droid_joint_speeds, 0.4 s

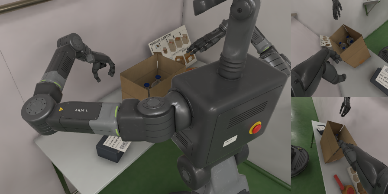R joints 33 57 -4 105 98 -98 -31, 384 -318 1104, -8 8 -99, 44 90 4, 28, tips 55 104 74, 26 140 101, 4 154 102, -18 145 97, -39 123 85. L joints 79 53 -67 93 110 -73 -41, 475 197 1112, 2 -5 -100, -21 98 -5, 47, tips 15 -16 124, 24 -78 126, 6 -77 125, -10 -40 66, -22 -39 60. Torso joints 378. Base. Camera -367 460 1705, 67 -37 -64, -49 -87 -2

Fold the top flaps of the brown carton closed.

[-0.05, 0.02, 0.08, 0.07, 0.03, 0.00, -0.26, 0.71, 0.000, 0.000, 0.000, 0.000, 0.000, 0.000, 0.000, 0.000, 0.000, 0.000, 0.000, 0.000, 0.000, 0.000, 0.000, -0.02, 0.05, 0.02, -0.02, 0.03, -0.02, -0.06, 0.51, 0.000, 0.000, 0.000, 0.000, 0.000, 0.000, 0.000, 0.000, 0.000, 0.000, 0.000, 0.000, 0.000, 0.000, 0.000, 0.000, 0.000, 0.000, 0.000]
